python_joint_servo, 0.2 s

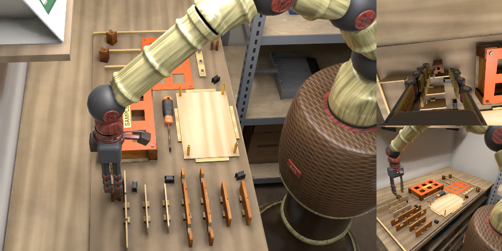R joints 10 36 21 72 -1 50 17, 715 -120 100, -1 -1 -100, -44 -90 1, 42. Torso joints 298. Base. Camera 978 623 1208, -35 -55 -75, -87 48 5
arm.servo_j([0.172, 0.636, 0.374, 1.251, -0.010, 0.879, 0.291])
arm.gripper.move(0.042)
torso.move(0.298)
base.move(0.000, 0.000, 0.000)

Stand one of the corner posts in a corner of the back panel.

arm.servo_j([0.172, 0.641, 0.377, 1.249, -0.009, 0.872, 0.257])
